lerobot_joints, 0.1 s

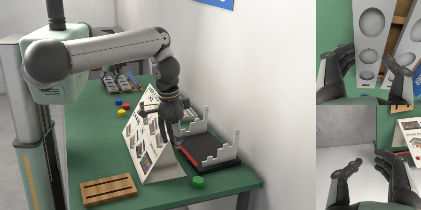R joints 137 62 -126 110 -82 18 27, 498 -367 1132, 13 4 -99, -31 95 0, 29, tips 0 -24 145, 23 23 147, 0 22 147, -23 22 147. L joints 98 108 -127 51 -65 16 -122, 73 829 857, 0 0 -100, 94 35 0, 65, tips 0 44 145, 23 -40 147, 0 -40 147, -23 -40 147. Torso joints 786. Base. Camera 466 -1142 1617, -2 90 -43, 100 3 1
{"right_j1.pos": 136.8, "right_j2.pos": 61.6, "right_j3.pos": -125.6, "right_j4.pos": 110.3, "right_j5.pos": -82.1, "right_j6.pos": 18.1, "right_j7.pos": 26.7, "right_grip.pos": 23, "right_thumb_x.pos": 0.0, "right_thumb_y.pos": -24.2, "right_thumb_z.pos": 145.0, "right_index_x.pos": 23.0, "right_index_y.pos": 22.6, "right_index_z.pos": 146.6, "right_middle_x.pos": 0.0, "right_middle_y.pos": 22.3, "right_middle_z.pos": 146.6, "right_ring_x.pos": -23.0, "right_ring_y.pos": 22.5, "right_ring_z.pos": 146.7, "left_j1.pos": 97.7, "left_j2.pos": 108.3, "left_j3.pos": -126.8, "left_j4.pos": 50.8, "left_j5.pos": -64.7, "left_j6.pos": 16.0, "left_j7.pos": -122.3, "left_grip.pos": 52, "left_thumb_x.pos": 0.0, "left_thumb_y.pos": 43.5, "left_thumb_z.pos": 145.1, "left_index_x.pos": 23.0, "left_index_y.pos": -39.8, "left_index_z.pos": 146.5, "left_middle_x.pos": 0.0, "left_middle_y.pos": -39.5, "left_middle_z.pos": 146.6, "left_ring_x.pos": -23.0, "left_ring_y.pos": -39.5, "left_ring_z.pos": 146.8, "t1.pos": 786.3, "forward.pos": 0.0, "left.pos": 0.0, "turn_left.pos": 0.0}

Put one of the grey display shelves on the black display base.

{"right_j1.pos": 136.8, "right_j2.pos": 61.7, "right_j3.pos": -125.6, "right_j4.pos": 110.3, "right_j5.pos": -82.1, "right_j6.pos": 18.1, "right_j7.pos": 26.7, "right_grip.pos": 23, "right_thumb_x.pos": 0.0, "right_thumb_y.pos": -24.6, "right_thumb_z.pos": 145.0, "right_index_x.pos": 23.0, "right_index_y.pos": 22.8, "right_index_z.pos": 146.6, "right_middle_x.pos": 0.0, "right_middle_y.pos": 22.2, "right_middle_z.pos": 146.5, "right_ring_x.pos": -23.0, "right_ring_y.pos": 22.6, "right_ring_z.pos": 146.6, "left_j1.pos": 97.7, "left_j2.pos": 108.3, "left_j3.pos": -126.8, "left_j4.pos": 50.9, "left_j5.pos": -64.7, "left_j6.pos": 16.0, "left_j7.pos": -122.3, "left_grip.pos": 37, "left_thumb_x.pos": 0.0, "left_thumb_y.pos": 15.5, "left_thumb_z.pos": 139.8, "left_index_x.pos": 23.0, "left_index_y.pos": -24.5, "left_index_z.pos": 144.5, "left_middle_x.pos": 0.0, "left_middle_y.pos": -24.5, "left_middle_z.pos": 144.5, "left_ring_x.pos": -23.0, "left_ring_y.pos": -24.7, "left_ring_z.pos": 144.6, "t1.pos": 786.3, "forward.pos": 0.0, "left.pos": 0.0, "turn_left.pos": 0.0}
